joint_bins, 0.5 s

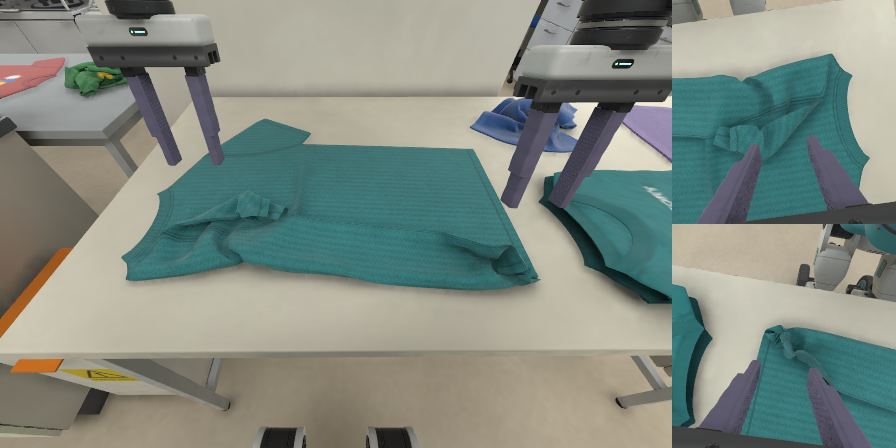R joints 129 46 -117 93 -54 103 -139, 406 -267 942, -25 0 -97, -2 100 0, 56. L joints 130 27 -126 74 -47 95 -145, 488 214 951, -17 0 -98, -2 100 0, 55. Torso joints 213. Base. Head 0 49. Camera 148 0 1179, 66 0 -75, 0 -100 0

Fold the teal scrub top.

131 128 125 130 128 126 154 79 129 130 127 133 129 123 141 89 128 128 128 128 128 128
